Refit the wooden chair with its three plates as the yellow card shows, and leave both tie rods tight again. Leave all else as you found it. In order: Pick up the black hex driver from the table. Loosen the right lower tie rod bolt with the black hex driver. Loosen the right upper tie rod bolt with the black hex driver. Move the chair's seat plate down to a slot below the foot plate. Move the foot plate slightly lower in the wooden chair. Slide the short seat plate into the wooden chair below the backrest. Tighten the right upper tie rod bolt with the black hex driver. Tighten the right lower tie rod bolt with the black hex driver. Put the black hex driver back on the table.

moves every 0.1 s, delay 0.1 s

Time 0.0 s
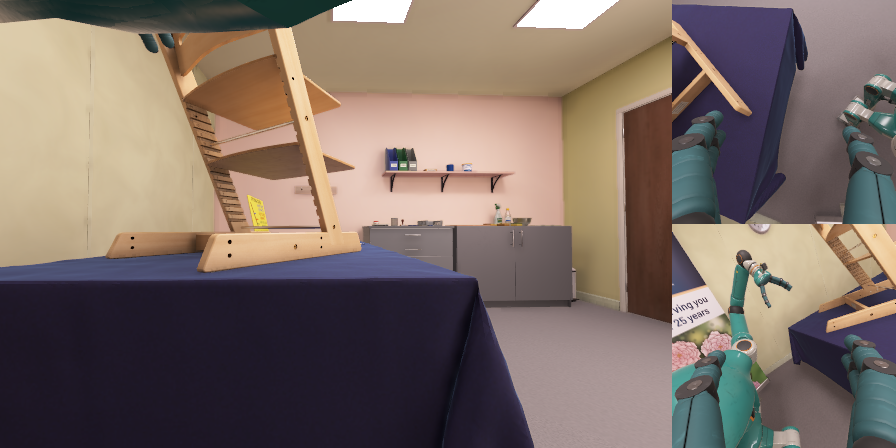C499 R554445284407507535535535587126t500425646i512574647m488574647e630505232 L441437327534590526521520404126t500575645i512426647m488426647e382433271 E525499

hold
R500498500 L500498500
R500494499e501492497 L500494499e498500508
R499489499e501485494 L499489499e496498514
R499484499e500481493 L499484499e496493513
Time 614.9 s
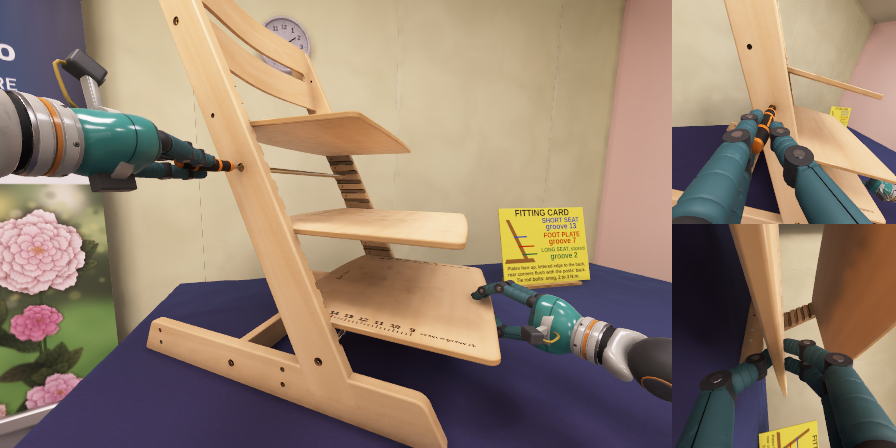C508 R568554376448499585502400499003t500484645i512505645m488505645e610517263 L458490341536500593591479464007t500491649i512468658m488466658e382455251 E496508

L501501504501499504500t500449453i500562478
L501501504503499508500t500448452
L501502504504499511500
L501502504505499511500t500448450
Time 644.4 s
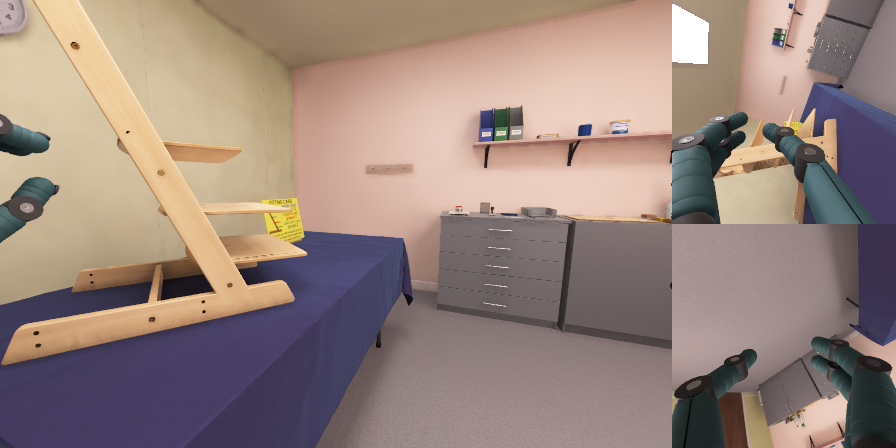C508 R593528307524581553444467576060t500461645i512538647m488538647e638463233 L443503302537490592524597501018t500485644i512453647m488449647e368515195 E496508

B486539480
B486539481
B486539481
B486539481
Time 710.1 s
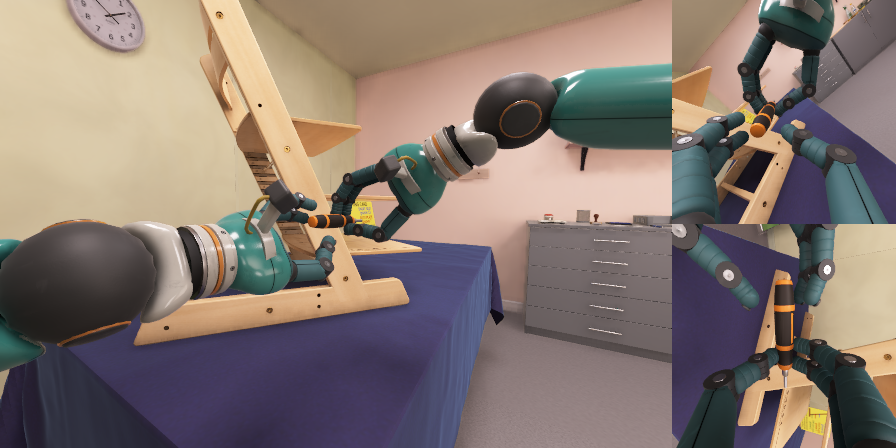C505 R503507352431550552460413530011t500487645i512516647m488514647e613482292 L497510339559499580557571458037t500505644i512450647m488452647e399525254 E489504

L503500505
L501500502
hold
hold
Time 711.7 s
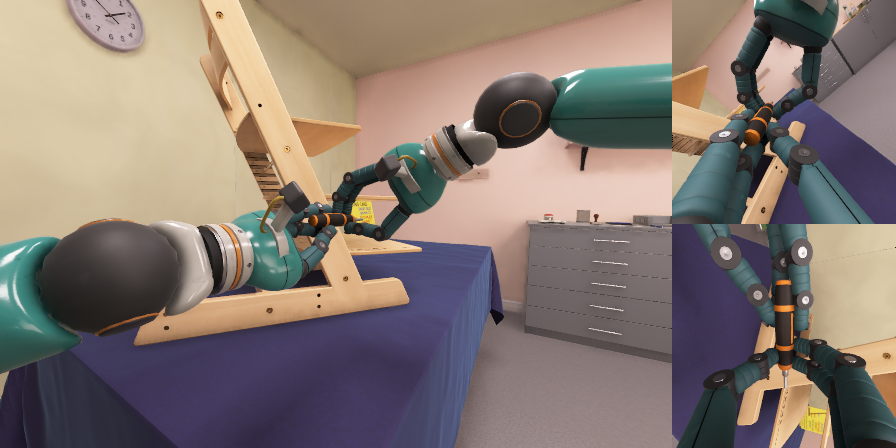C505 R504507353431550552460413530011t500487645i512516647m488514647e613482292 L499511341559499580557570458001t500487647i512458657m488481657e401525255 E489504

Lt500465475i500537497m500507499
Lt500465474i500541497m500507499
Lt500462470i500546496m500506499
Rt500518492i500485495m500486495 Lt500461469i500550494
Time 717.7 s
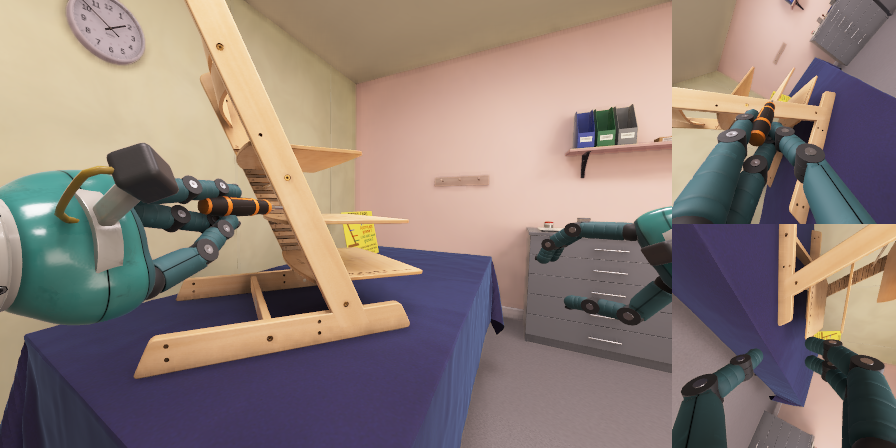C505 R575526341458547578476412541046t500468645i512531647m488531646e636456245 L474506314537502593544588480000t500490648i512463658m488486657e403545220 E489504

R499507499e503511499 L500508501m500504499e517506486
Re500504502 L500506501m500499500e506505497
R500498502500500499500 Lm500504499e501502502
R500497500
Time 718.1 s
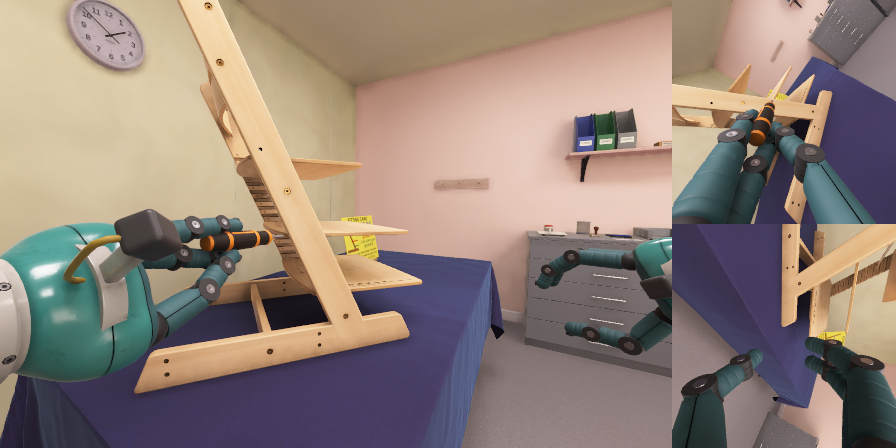C505 R576534340458549576476413543046t500468645i512531647m488531646e638466244 L474514314537505593545586478000t500490648i512463658m488486657e410551213 E489504

hold
Lm500499500
Lm500504499
Lm500499500 B500498501
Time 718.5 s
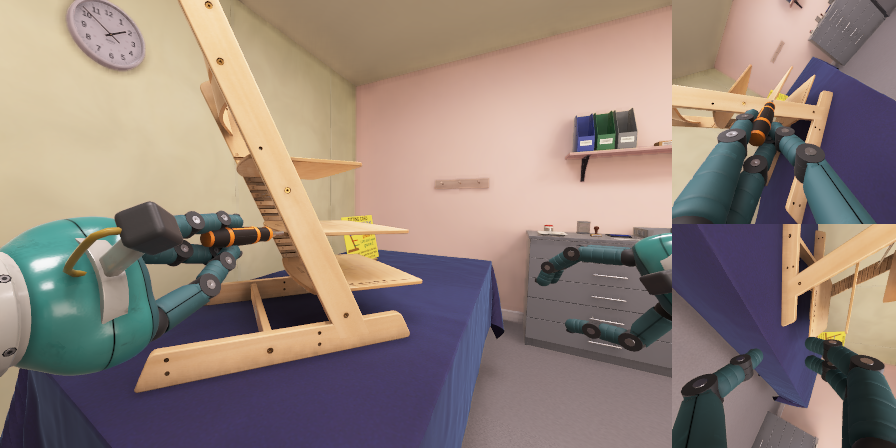C505 R576533340458550576475413544046t500468645i512531647m488531646e638465244 L474513314537504593545587478000t500490648i512463658m488486657e411551213 E489504

Lm500504499 B500494503
B499490506
B499486508
B499482510
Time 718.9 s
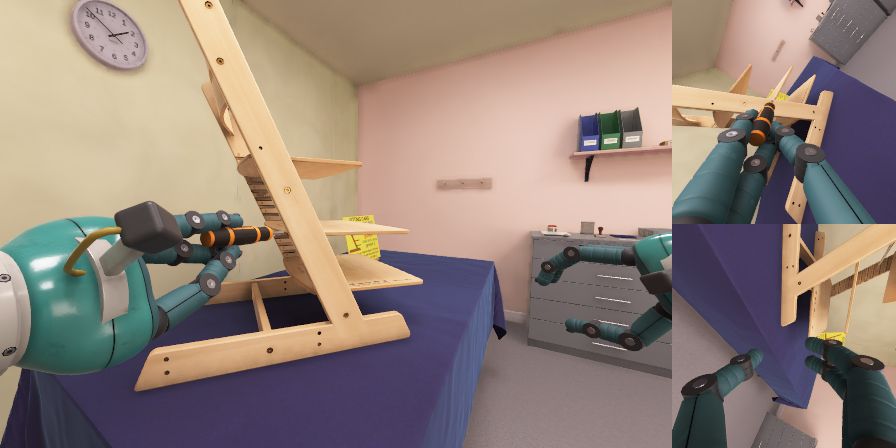C505 R576533340458550576475413543046t500468645i512531647m488531646e638465243 L474513314537504593545587478000t500490648i512463658m488486657e410551213 E489504

Lm500499500 B499478511
Lm500504499 B499475513
Lm500499500 B498473515
Lm500504499 B498471517
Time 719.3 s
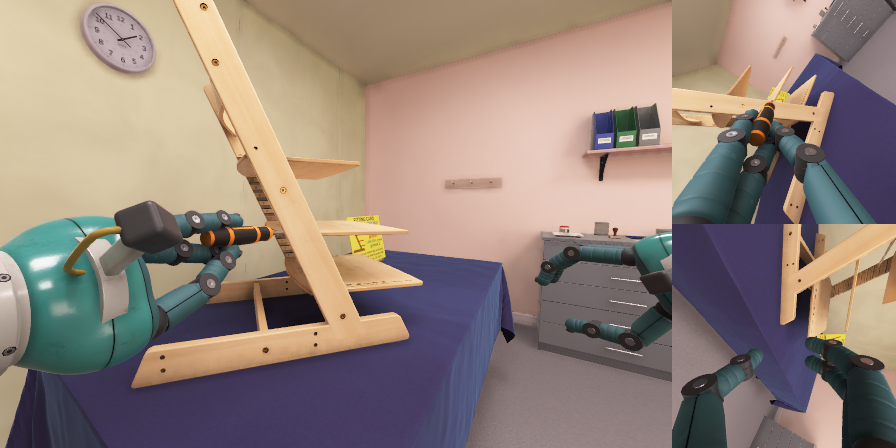C505 R576533340458550576475413543046t500468645i512531647m488531646e637465243 L474513314537504593545587478000t500490648i512463658m488486657e409551214 E489504

B498468518
L500500500 B499466518
Lm500499500 B499464519
Lm500504499 B498463520
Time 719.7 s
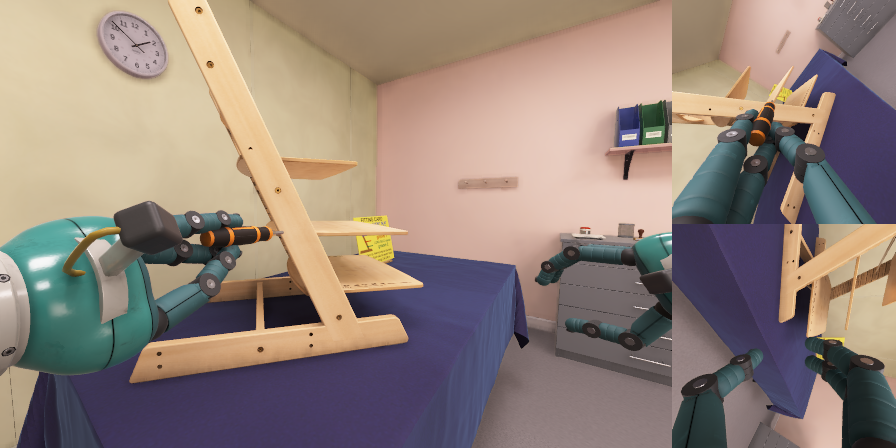C505 R576533340458550576475413543046t500468645i512531647m488531646e637465242 L474513314537504593545587478000t500490648i512463658m488487657e409551214 E489504

Lm500499500 B498462521
B498462521
Lm500504499 B498462521
B498463520
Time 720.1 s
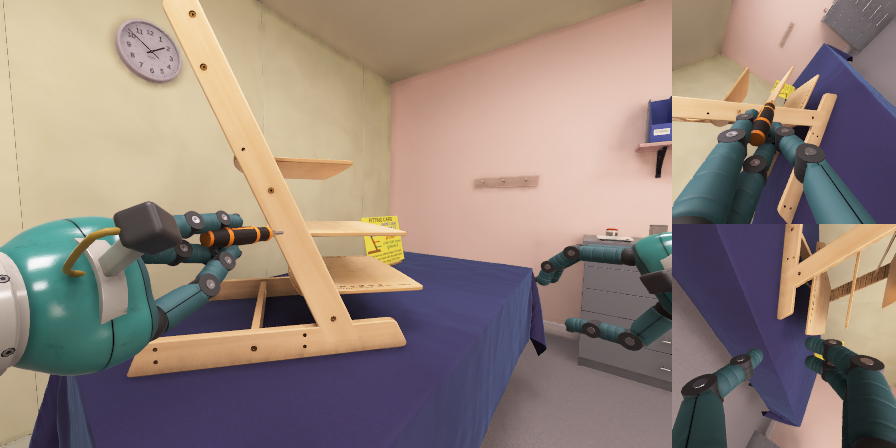C505 R576533340458550576475413543046t500468645i512531647m488531646e637465242 L474513314537504593545587478000t500490648i512463658m488486657e409551214 E489504

B499464520
Lm500499500 B499465519
Lm500504499 B498467518
Lm500499500 B498469517
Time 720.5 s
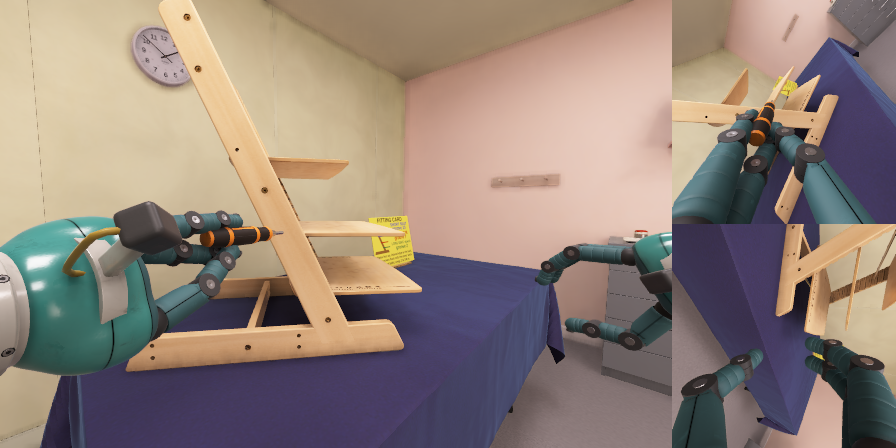C505 R576533340458550576475413543046t500468645i512531647m488531646e637465242 L474513314537504593545587478000t500490648i512463658m488486657e409551213 E489504

Lm500504499 B499472515
Lm500499500 B499475514
R499500501 Lm500504499 B499478512
Lm500499500 B499481510
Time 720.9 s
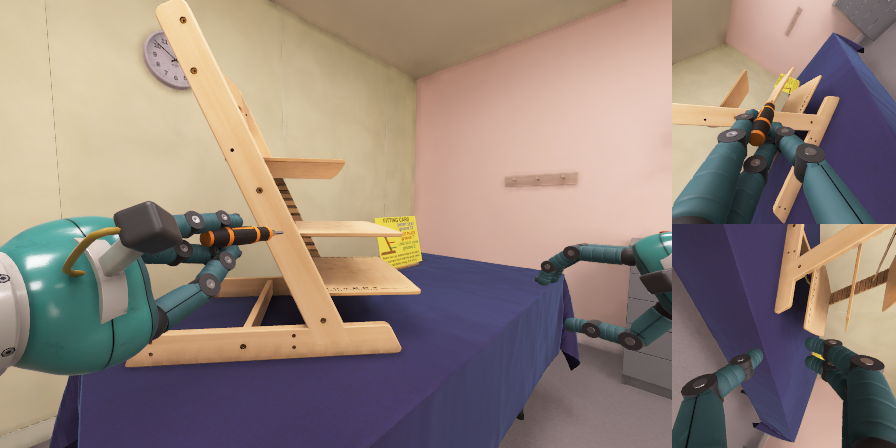C505 R576533340458550576475413543046t500468645i512531647m488531646e637465243 L474513314537504593545587478000t500490648i512463658m488486657e409551213 E489504

Lm500504499 B499484508
Lm500499500 B499488507
Lm500504499 B499493505
Lm500499500 B500497502
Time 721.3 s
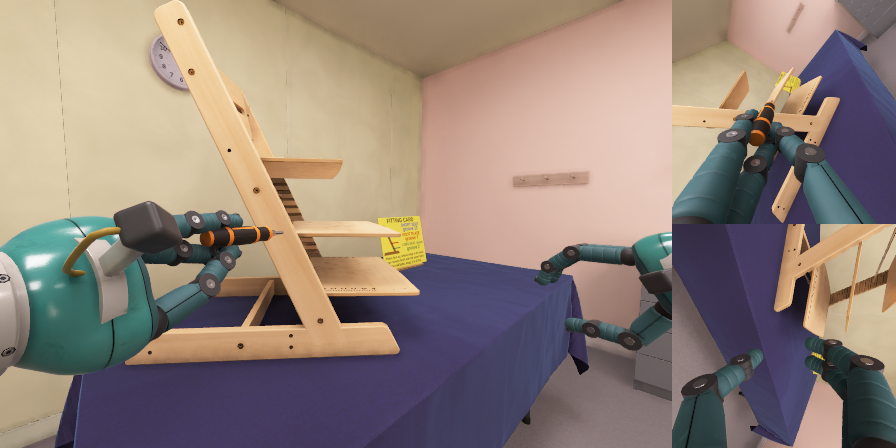C505 R576533340458550576475413543046t500468645i512531647m488531646e638465243 L474513314537504593545587478000t500490648i512463658m488486657e410551213 E489504

Lm500504499
Lm500499500 B501499500
Lm500504499 B501497502
Lm500499500 B502495503
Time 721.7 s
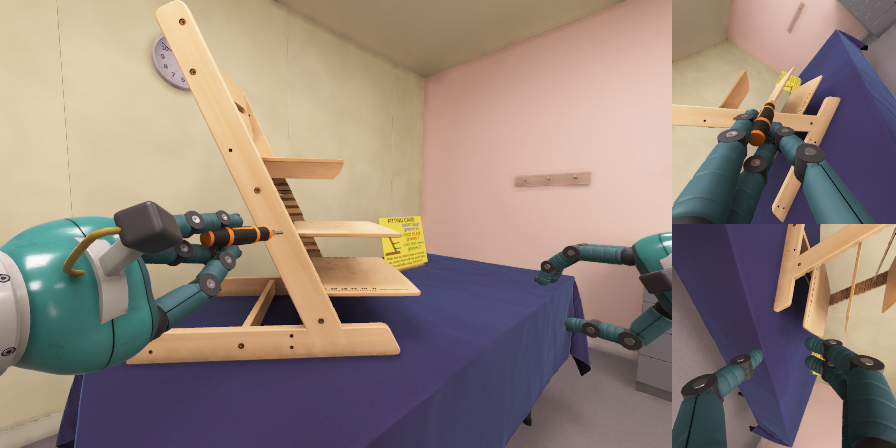C505 R576533340458550576475413543046t500468645i512531647m488531646e638465243 L474513314537504593545587478000t500490648i512463658m488486657e411551213 E489504

Lm500504499 B503494503
Lm500499500 B503493504
Lm500504499 B504492505
Lm500499500 B504492505
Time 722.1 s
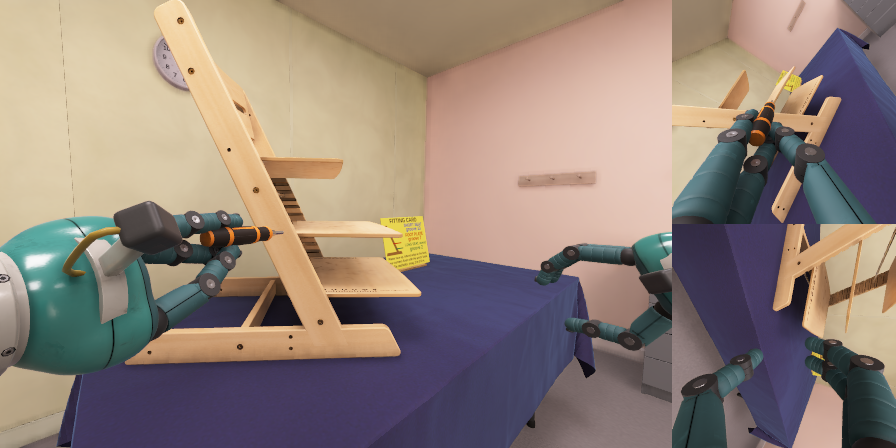C505 R576533340458550576475413543046t500468645i512531647m488531646e638465243 L474513314537504593545587478000t500490648i512463658m488486657e410551213 E489504

Lm500504499 B504492505
Lm500499500 B504491505
Lm500504499 B505491505
Lm500499500 B505491506
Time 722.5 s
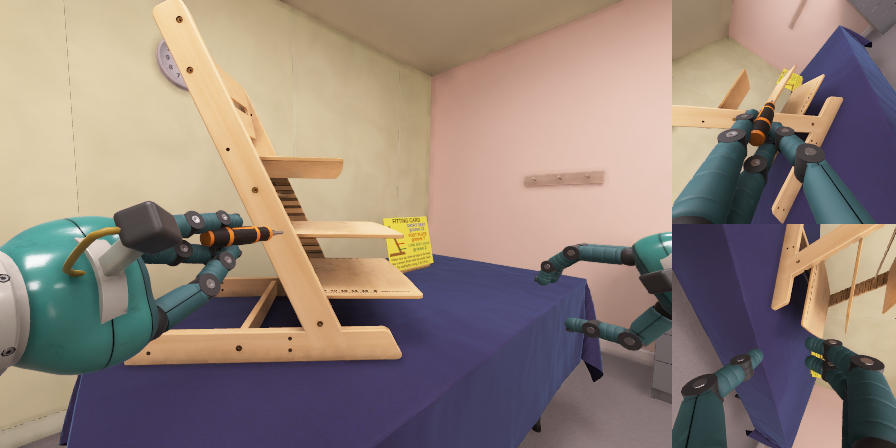C505 R576533340458550576475413543046t500468645i512531647m488531646e638465243 L474513314537504593545587478000t500490648i512463658m488486657e410551213 E489504

Lm500504499 B505491506
Lm500499500 B504492505
Lm500504499 B503493504
Lm500499500 B503494504
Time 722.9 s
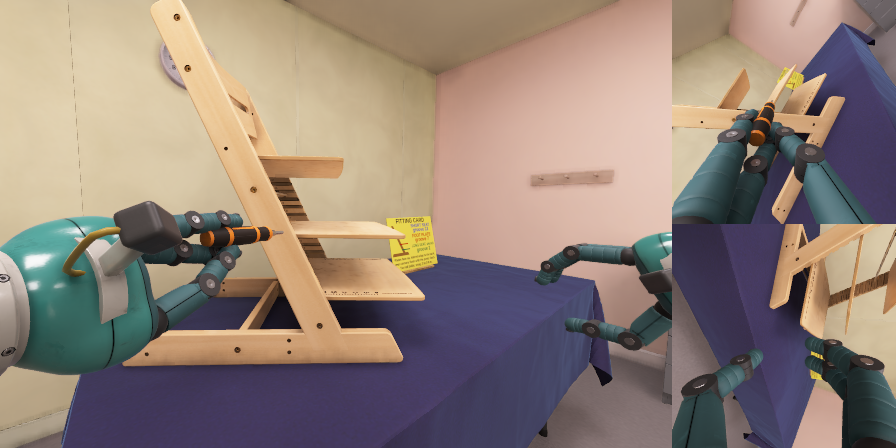C505 R576533340458550576475413543046t500468645i512531647m488531646e638465243 L474513314537504593545587478000t500490648i512463658m488486657e410551213 E489504

Lm500504499 B503495503
Lm500499500 B502496502
Lm500504499 B501497502
Lm500499500
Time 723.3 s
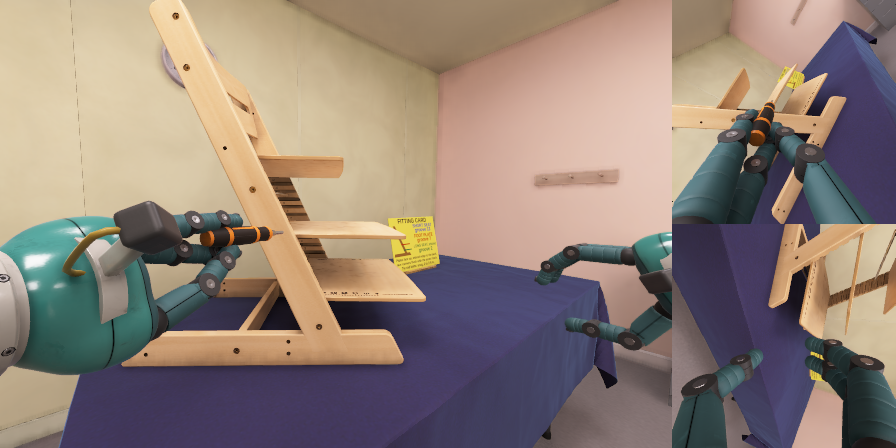C505 R576533340458550576475413543046t500468645i512531647m488531646e638465243 L474513314537504593545587478000t500490648i512463658m488487657e410551213 E489504

Lm500504499 B500499500
Lm500499500 B501499500
Lm500504499 B502497502
Lm500499500 B502496503
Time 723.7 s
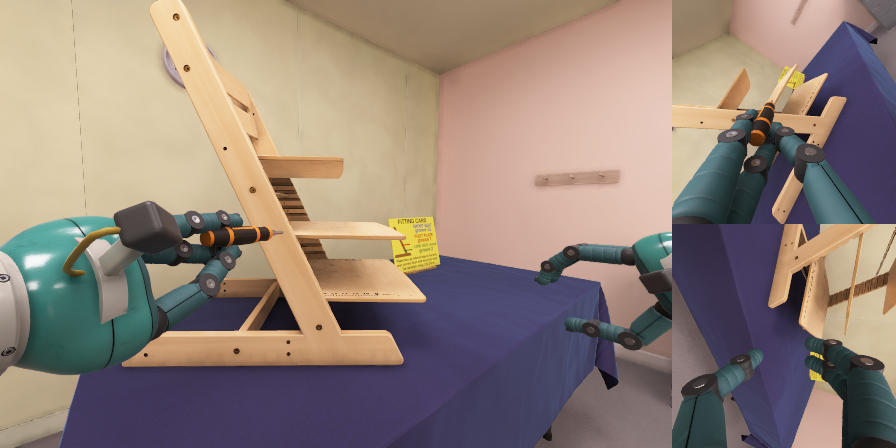C505 R576533340458550576475413543046t500468645i512531647m488531646e638465243 L474513314537504593545587478000t500490648i512463658m488487657e411551213 E489504

Lm500504499 B503495503
Lm500499500 B503493504
Lm500504499 B504492505
Lm500499500 B504492505
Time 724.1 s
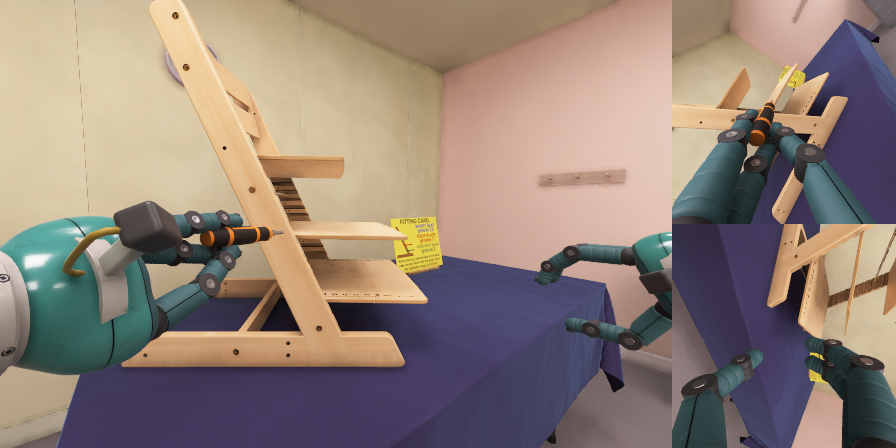C505 R576533340458550576475413543046t500468645i512531647m488531646e638465243 L474513314537504593545587478000t500490648i512463658m488487657e410551213 E489504

Lm500504499 B504492505
Lm500499500 B505491505
Lm500504499 B505491505
Lm500499500 B504491505
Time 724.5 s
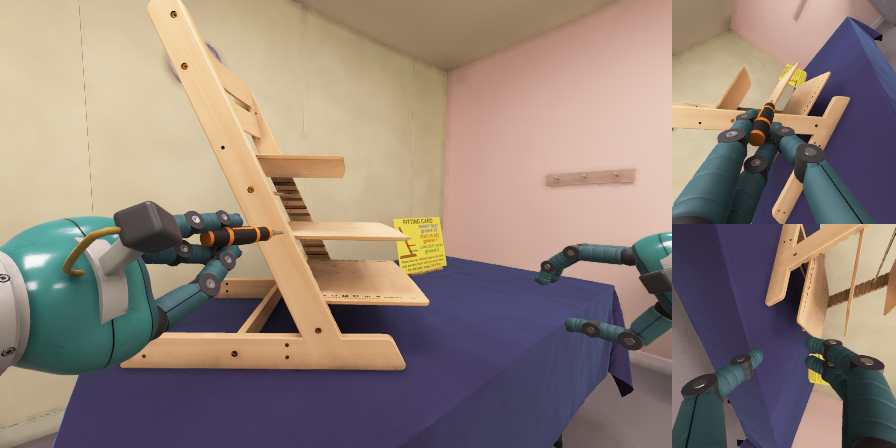C505 R576533340458550576475413543046t500468645i512531647m488531646e638465243 L474513314537504593545587478000t500490648i512463658m488487657e410551213 E489504

Lm500504499 B504491505
Lm500499500 B504492505
Lm500504499 B504493505
Lm500499500 B503494504
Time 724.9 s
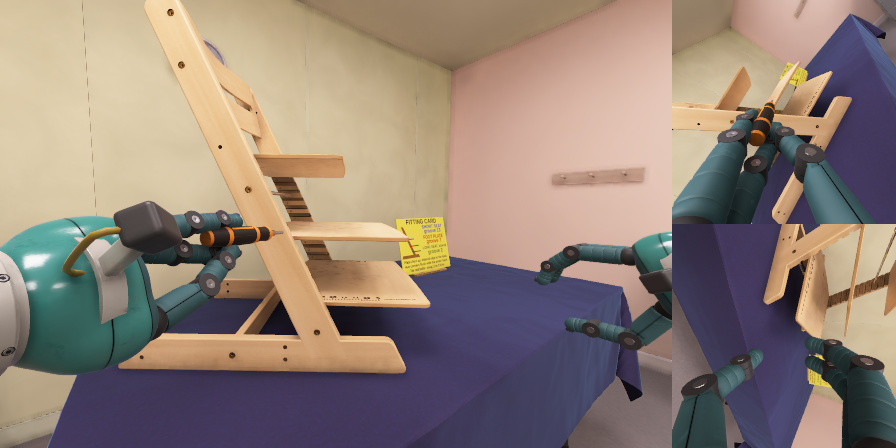C505 R576533340458550576475413543046t500468645i512531647m488531646e638465243 L474513314537504593545587478000t500490648i512463658m488487657e410551213 E489504

Lm500504499 B503494503
Lm500499500 B502496502
Lm500504499 B501497502
Lm500499500
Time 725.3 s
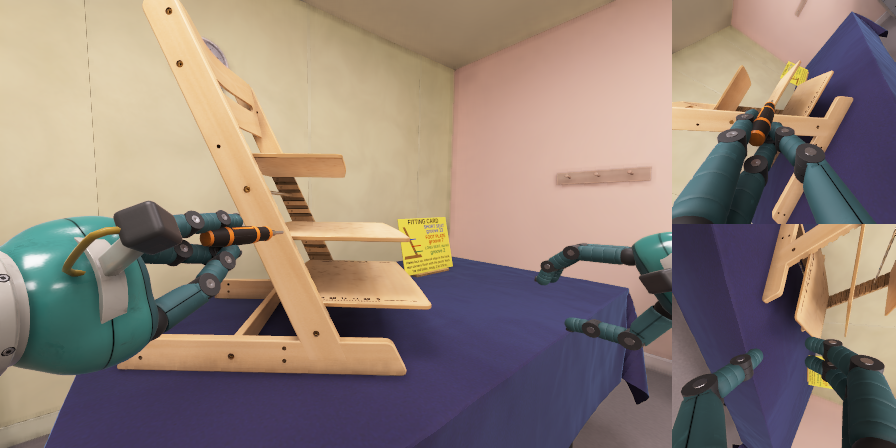C505 R576533340458550576475413543046t500468645i512531647m488531646e638465243 L474513314537504593545587478000t500490648i512463658m488487657e410551213 E489504

Lm500504499
Lm500499500 B501499501
Lm500504499 B502497502
Lm500499500 B502496502
Lm500504499 B503495503
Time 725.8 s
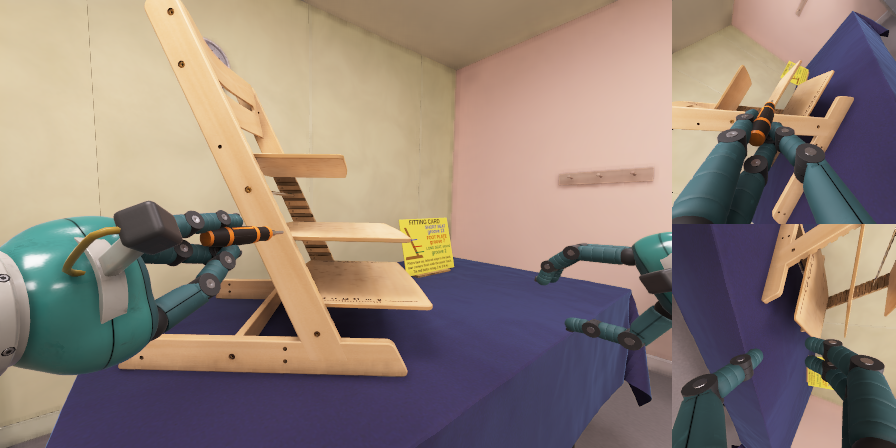C505 R576533340458550576475413543046t500468645i512531647m488531646e639465244 L474513314537504593545587478000t500490648i512463658m488487656e411551213 E489504

Lm500499500 B503494504
Lm500504499 B504493504
Lm500499500 B504492505
Lm500504499 B504491505
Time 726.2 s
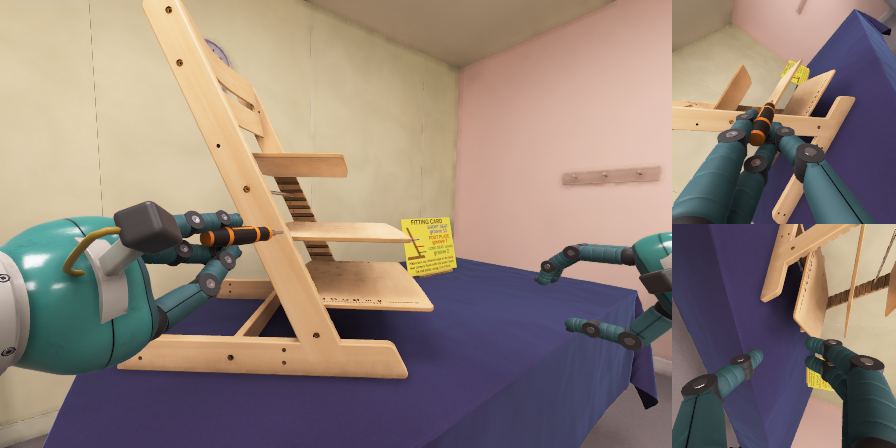C505 R576533340458550576475413543046t500468645i512531647m488531646e638465244 L474513314537504593545587478000t500490648i512463658m488487656e411551213 E489504

Lm500499500 B504491505
Lm500504499 B505491505
Lm500499500 B505491506
Lm500504499 B504491506
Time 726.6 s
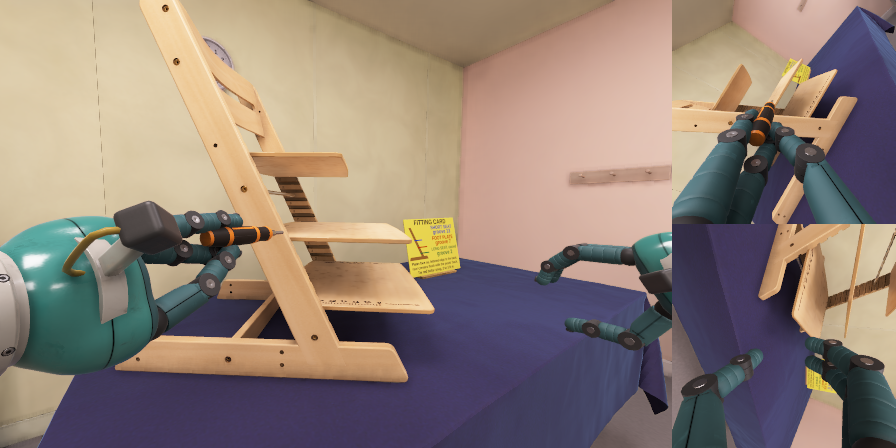C505 R576533340458550576475413543046t500468645i512531647m488531646e638465244 L474513314537504593545587478000t500490648i512463658m488487656e410551213 E489504

Lm500499500 B504491505
Lm500504499 B504492505
Lm500499500 B504493504
Lm500504499 B503494504
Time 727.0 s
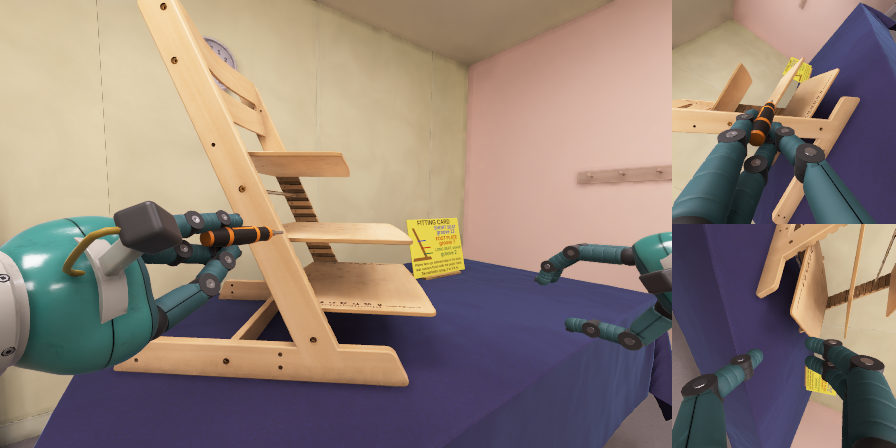C505 R576533340458550576475413543046t500468645i512531647m488531646e638465244 L474513314537504593545587478000t500490648i512463658m488487656e410551213 E489504

Lm500499500 B503495503
Lm500504499 B502496502
Lm500499500 B501497502
Lm500504499
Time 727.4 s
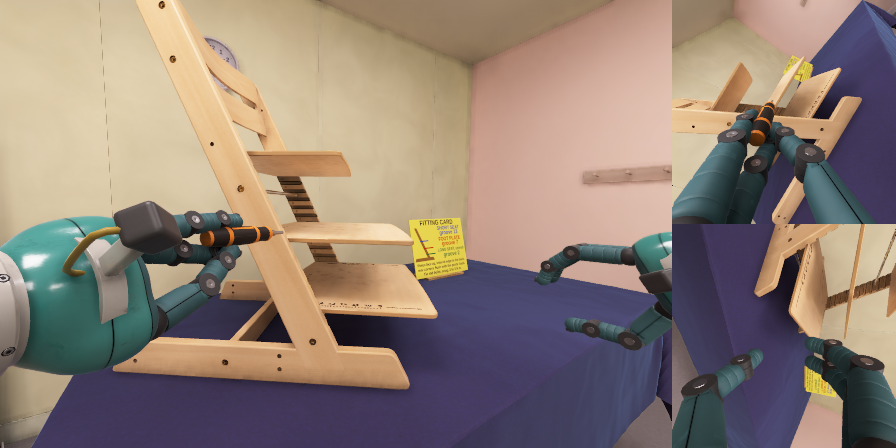C505 R576533340458550576475413543046t500468645i512531647m488531646e638465244 L474513314537504593545587478000t500490648i512463658m488487656e410551213 E489504

Lm500499500
Lm500504499 B501499500
Lm500499500 B502497501
Lm500504499 B502496502
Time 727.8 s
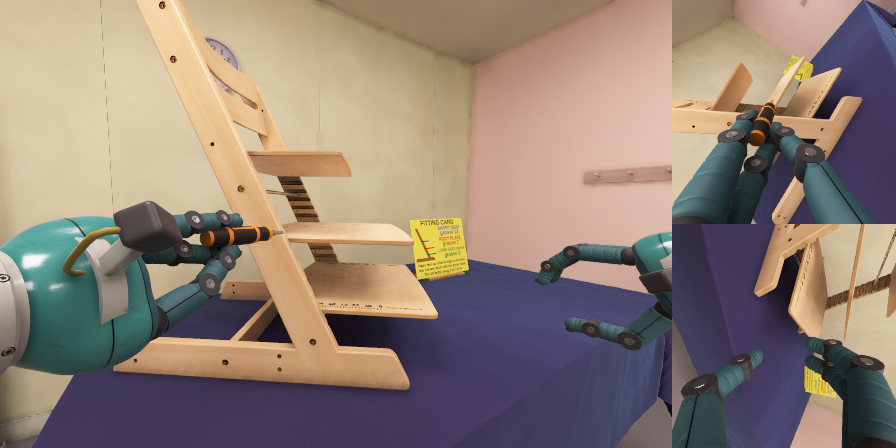C505 R576533340458550576475413543046t500468645i512531647m488531646e638465244 L474513314537504593545587478000t500490648i512463658m488487656e411551213 E489504

Lm500499500 B502495503
Lm500504499 B503494504
Lm500499500 B504493505
Lm500504499 B504492505
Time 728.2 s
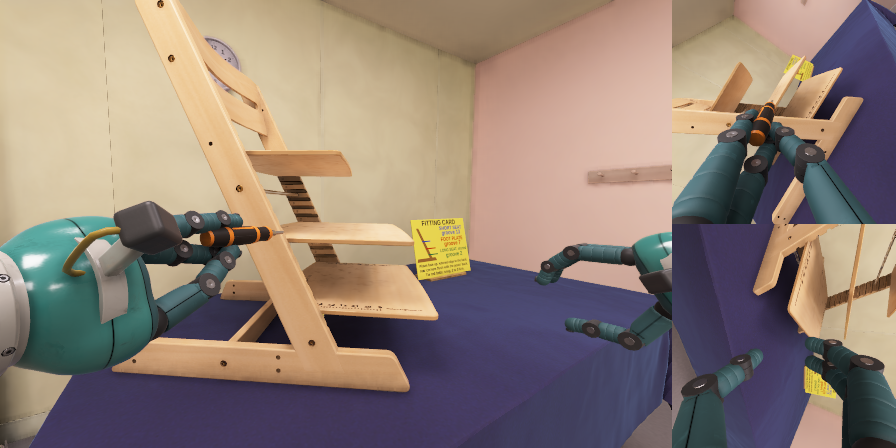C505 R576533340458550576475413543046t500468645i512531647m488531646e638465244 L474513314537504593545587478000t500490648i512463658m488487656e411551213 E489504

Lm500499500 B504491505
Lm500504499 B505491505
Lm500499500 B505491505
Lm500504499 B504491506
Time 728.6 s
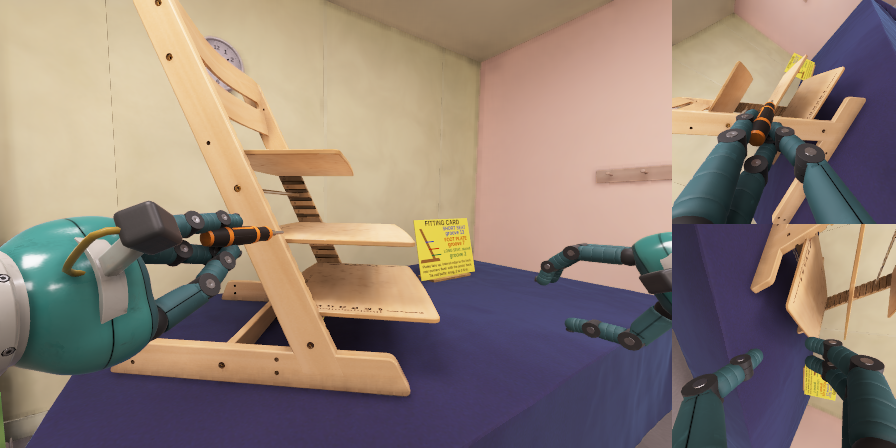C505 R576533340458550576475413543046t500468645i512531647m488531646e638465244 L474513314537504593545587478000t500490648i512463658m488487656e410551213 E489504

Lm500499500 B504491506
Lm500504499 B504492505
Lm500499500 B504492504
Lm500504499 B504493504
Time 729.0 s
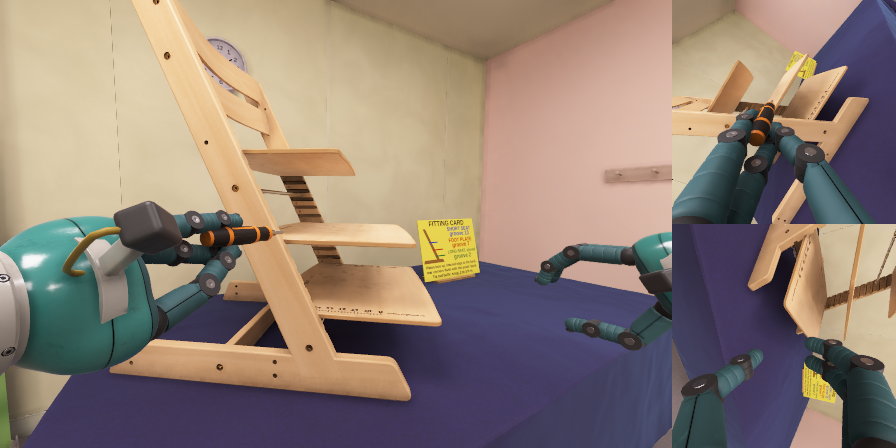C505 R576533340458550576475413543046t500468645i512531647m488531646e638465244 L474513314537504593545587478000t500490648i512463658m488487656e410551213 E489504

Lm500499500 B504494504
Lm500504499 B503494504
Lm500499500 B502495503
Lm500504499 B501497502
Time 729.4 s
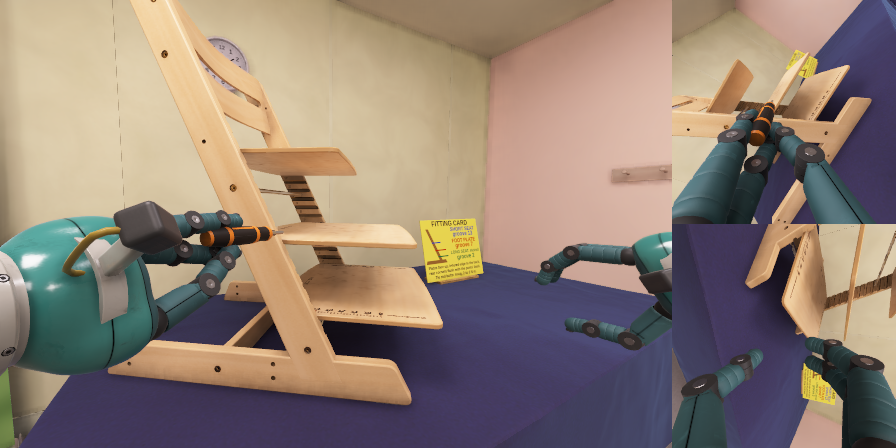C505 R576533340458550576475413543046t500468645i512531647m488531646e638465243 L474513314537504593545587478000t500490648i512463658m488487656e411551213 E489504

Lm500499500
Lm500504499
Lm500499500 B501499500
Lm500504499 B502497501
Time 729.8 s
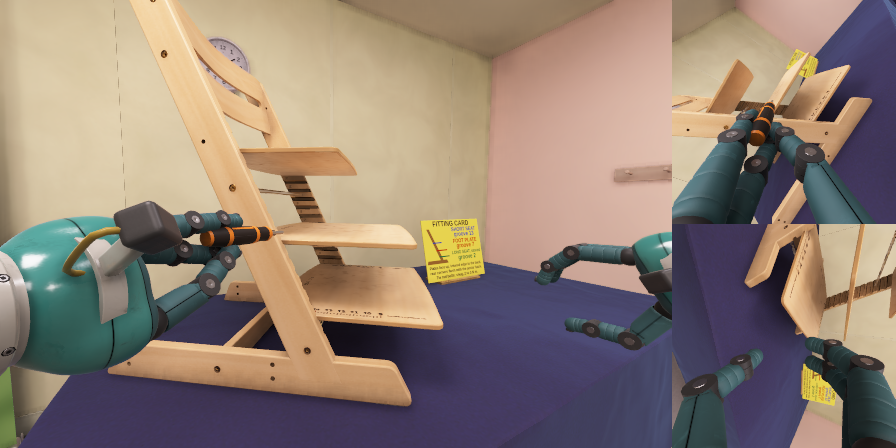C505 R576533340458550576475413543046t500468645i512531647m488531646e638465244 L474513314537504593545587478000t500490648i512463658m488487656e411551213 E489504

Lm500499500 B502496502
Lm500504499 B502495503
Lm500499500 B503494504
Lm500504499 B504493505
